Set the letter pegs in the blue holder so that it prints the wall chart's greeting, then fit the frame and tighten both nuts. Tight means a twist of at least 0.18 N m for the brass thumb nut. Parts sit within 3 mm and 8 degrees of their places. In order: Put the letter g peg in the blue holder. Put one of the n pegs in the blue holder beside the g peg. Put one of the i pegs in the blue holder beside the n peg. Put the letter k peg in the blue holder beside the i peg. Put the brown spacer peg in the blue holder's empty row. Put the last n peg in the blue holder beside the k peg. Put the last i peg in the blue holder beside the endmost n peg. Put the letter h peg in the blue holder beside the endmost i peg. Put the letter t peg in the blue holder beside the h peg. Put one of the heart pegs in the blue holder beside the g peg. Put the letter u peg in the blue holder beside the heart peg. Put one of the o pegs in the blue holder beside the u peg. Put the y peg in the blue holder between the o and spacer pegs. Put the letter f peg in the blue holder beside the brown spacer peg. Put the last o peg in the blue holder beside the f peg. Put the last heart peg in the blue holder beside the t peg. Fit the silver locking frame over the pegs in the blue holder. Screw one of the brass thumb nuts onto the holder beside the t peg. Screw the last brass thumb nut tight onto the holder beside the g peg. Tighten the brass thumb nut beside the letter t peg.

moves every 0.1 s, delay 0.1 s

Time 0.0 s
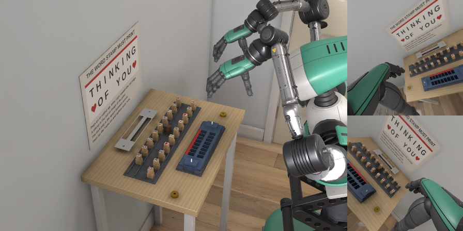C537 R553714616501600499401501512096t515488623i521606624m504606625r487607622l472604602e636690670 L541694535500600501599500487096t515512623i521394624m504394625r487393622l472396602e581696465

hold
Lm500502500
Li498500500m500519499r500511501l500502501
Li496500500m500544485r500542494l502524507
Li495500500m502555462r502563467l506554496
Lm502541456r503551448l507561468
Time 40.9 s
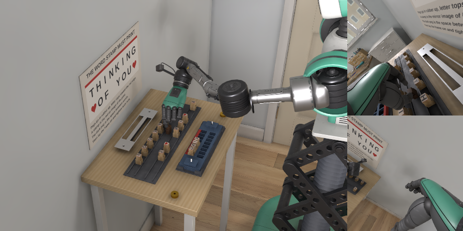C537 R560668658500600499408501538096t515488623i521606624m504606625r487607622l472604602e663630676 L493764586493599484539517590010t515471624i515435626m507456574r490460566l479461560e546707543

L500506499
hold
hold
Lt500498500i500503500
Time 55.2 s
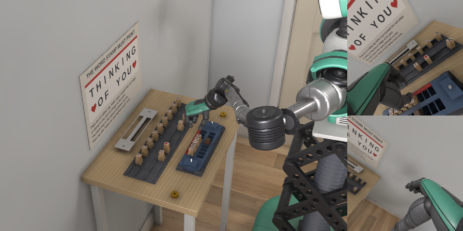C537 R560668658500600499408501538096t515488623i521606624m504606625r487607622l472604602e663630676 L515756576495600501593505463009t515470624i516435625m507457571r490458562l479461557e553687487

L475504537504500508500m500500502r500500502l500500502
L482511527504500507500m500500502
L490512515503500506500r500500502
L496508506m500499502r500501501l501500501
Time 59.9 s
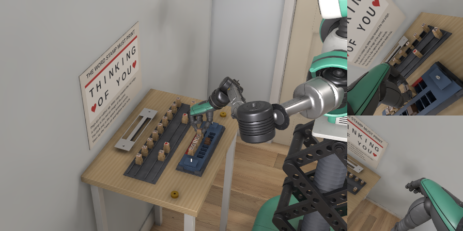C537 R560668658501600499408501538096t515488623i521606624m504606625r487607622l472604602e663630676 L522762574495599486589498455004t516466624i516440625m507455562r490457556l478458551e553688488

L503508492514500503500
L502506495509500502500t501488497i502510497
L501502498504500501500t501488496i502511496
Lt500487496i502512496
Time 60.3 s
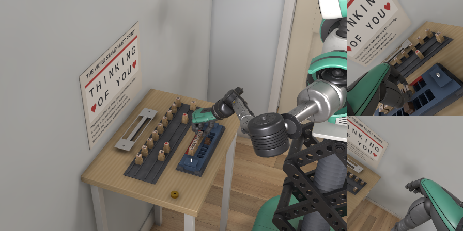C537 R560668657500600499408501538096t515488623i521606624m504606625r487607622l472604602e663630676 L522764572490599504589510456003t516466624i516440625m507455562r490457556l478458551e560691479

Lt500488496i502511496
hold
Lt500494498i501506498
Lt500501500i499500500
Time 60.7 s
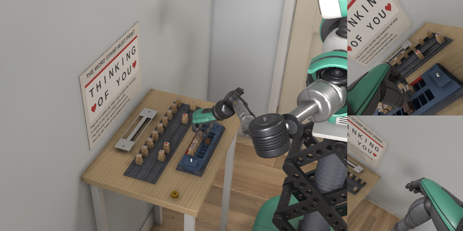C537 R560668658500600499408501538096t515488623i521606624m504606625r487607622l472604602e663630676 L522764572490599504589510456003t516466624i516440625m507455562r490457556l478458551e560691479

Li499499500
Lt500502500i500499500
Lt500502500i500498500
Li500499500
L500495500
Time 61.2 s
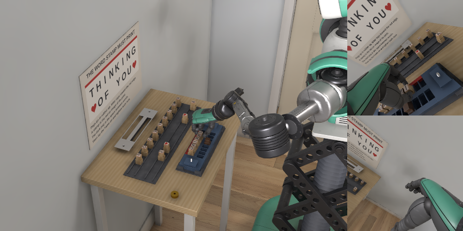C537 R560668658501600499408501538096t515488623i521606624m504606625r487607622l472604602e663630676 L522764572490599504589510456007t516469624i516437625m507455562r490457556l478458551e560691479

L500485500t500501500i500499500m500500502r500501502l500500502
L497479502t500502500m500501507r500502506l501502505
L493480506t499502500m500501505r500501504l501503505e497490502
L484486513m500502505l501502505
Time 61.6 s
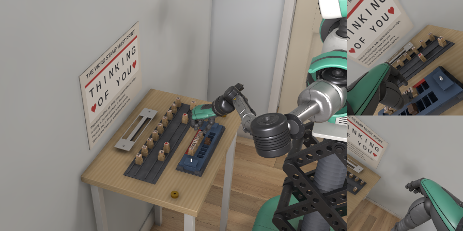C537 R560668658500600499408501538096t515488623i521606624m504606625r487607622l472604602e663630676 L521758573490599504589511456009t516471624i516436625m507456568r490459561l479460555e560689478

L471493522500499501500i499499500m499502504r500502503l500500503
L461498530501497502500r500502504l500500502
L457500533502497503500m500500502l500500502
L456501534502497503500m500499502r500500502e478500538
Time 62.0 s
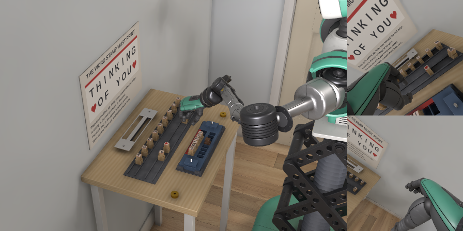C537 R560668658500600499408501538096t515488623i521606624m504606625r487607622l472604602e663630676 L509756582489599505590512458009t515471624i515435625m506458571r490460564l479460558e554688486

L456501533502497503500e480499540
L462503529502497503500r500499501
L472510521501498503500m500499502
L483511513
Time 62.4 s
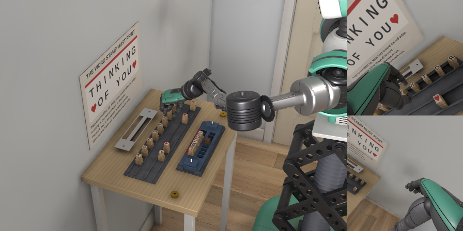C537 R560668658501600499408501538096t515488623i521606624m504606625r487607622l472604602e663630676 L493758594486599506591515462010t515471624i515435625m506457573r490460565l479460559e546688502

L493507505
L499502501501499501500
hold
L500500499
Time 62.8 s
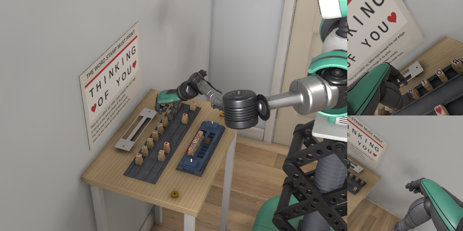C537 R560668658501600499408501538096t515488623i521606624m504606625r487607622l472604602e663630676 L490760597484599507591517463010t515471624i515435625m507457574r490460566l479460559e544690507

hold
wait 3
L499500500
hold
hold
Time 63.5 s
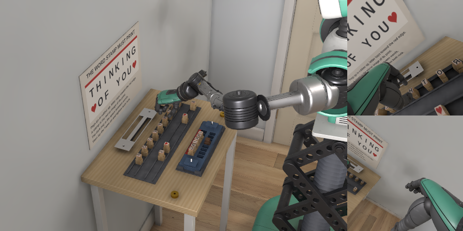C537 R560668658500600499408501538096t515488623i521606624m504606625r487607622l472604602e663630676 L490760597484599507591517463010t515471624i515435625m507457574r490460566l479460559e544690506

hold
L501505500
L501511500
L500514500
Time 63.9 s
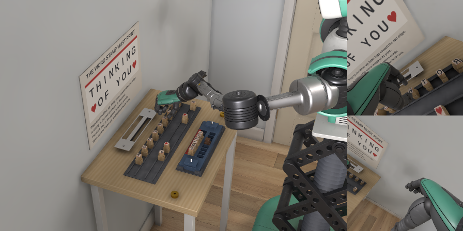C537 R560668658500600499408501538096t515488623i521606624m504606625r487607622l472604602e663630676 L490762597484599507591517463010t515471624i515435625m507457574r490460566l479460559e544691507

L500511500
L500506500
L500502500
hold
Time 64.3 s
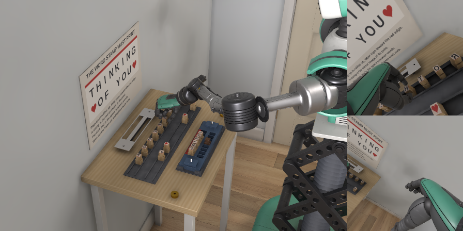C537 R560668658501600499408501538096t515488623i521606624m504606625r487607622l472604602e663630676 L490765597484599507591517463010t515471624i515435625m507457574r490460566l479460559e544693507

hold
hold
hold
L501499501
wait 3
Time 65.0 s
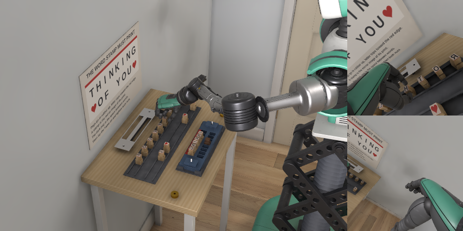C537 R560668658501600499408501538096t515488623i521606624m504606625r487607622l472604602e663630676 L490765597484599507591517463010t515471624i515435625m507457574r490460566l479460559e544693508

Lt500497500i501505500
hold
hold
Li500502499
Lt501489497i502512496m500500498r500500499l500500499
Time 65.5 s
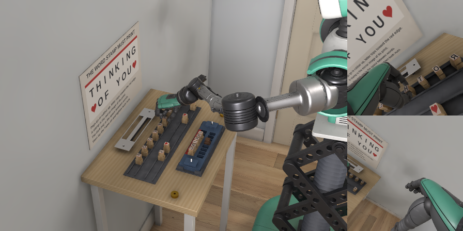C537 R560668658501600499408501538096t515488623i521606624m504606625r487607622l472604602e663630676 L490765597484599507591517463006t515469624i516439625m507457574r490460566l479460559e544693508

Lt502478492i504522491m500500497r500500497l500500497
Lt503474489i505525489m500500497l501500497
Lt503475490i503523490m500500497r500500497
L500492500t503477491i502522490m500500497r500500497l501499498
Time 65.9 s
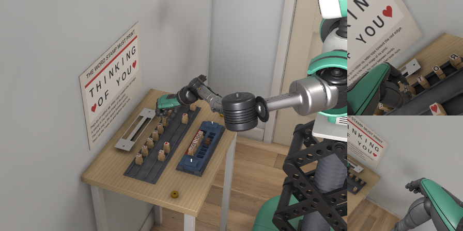C537 R560668658501600499408501538096t515488623i521606624m504606625r487607622l472604602e663630676 L490765597484599507591517463002t515466623i516442624m507457571r490460563l479460557e544693508

L500480500t503479492i504521491m500500497l500500498e500488497
L506469497498500500500t503481494i503518493m500500497r500500497l500500498e501482493
L516466491495500498500t503484495i502515494m500500497l500500498e503480489
L529472485493500497500t502486495i502513495m500500497r499499497l500499498e505483486
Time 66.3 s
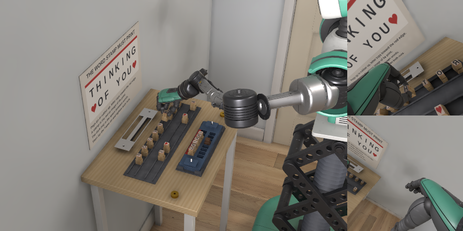C537 R560668658501600499408501538096t515488623i521606624m504606625r487607622l472604602e663630676 L491757596484599505591517463003t515467624i516441625m507456568r491460560l479460554e544689506

L540484479491500496500t502489496i502511496m500500497l500499498e507487482
L548496475491500495500t502490497i502509497m500500497l500499498e508493481
L550500474491500495500m500499498r500499499e508495482
L548504476491500496500t502487496i502511496r500499499l500499499e507498484
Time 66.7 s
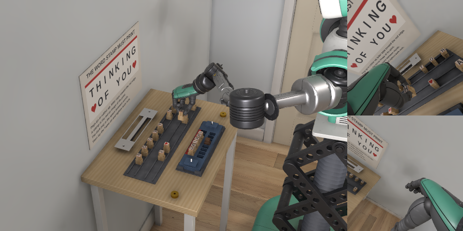C537 R560668658501600499408501538096t515488623i521606624m504606625r487607622l472604602e663630676 L510751586490599493592507461004t515468624i517441625m507456564r490459557l478459552e548683497

L544509477491500496500i501512496m500499499e505499490
L533515483494500497500t501485496i501513496r500499499e503502495
L518522491e500507500
L506520497t502486496r500499499e499508502
